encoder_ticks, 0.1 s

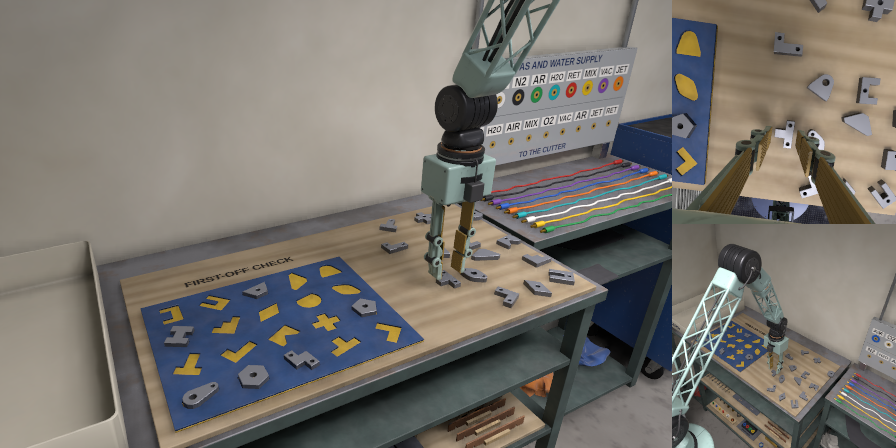R joints 89 39 114 0 27 4, 36 -700 921, 0 0 -100, -100 6 0, 48. Torso joints 154. Base. Camera 714 -21 1485, -45 -77 -45, -86 51 0
3066,2493,3341,2046,2357,2092,48,154,0,0,2048

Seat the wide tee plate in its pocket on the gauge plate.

3065,2496,3342,2043,2355,2095,49,154,0,0,2048
